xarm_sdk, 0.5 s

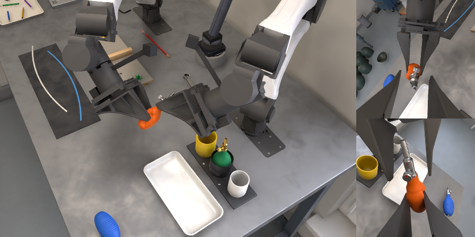R 348 248 179, -12 78 -61, 65 53 54, 23. L 313 261 210, 73 -40 -55, -68 -45 -58, 46. Camera 540 687 747, -33 -54 -77, -86 52 0
right.set_servo_cartesian([348.4, 248.0, 178.8, 138.5, -35.2, 155.9])
right.set_gripper_position(264)
left.set_servo_cartesian([313.0, 261.0, 210.1, -133.2, -37.1, -89.3])
left.set_gripper_position(522)

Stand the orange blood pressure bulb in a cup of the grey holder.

right.set_gripper_position(240)
left.set_servo_cartesian([318.1, 262.0, 208.2, -134.1, -37.9, -88.6])
left.set_gripper_position(155)
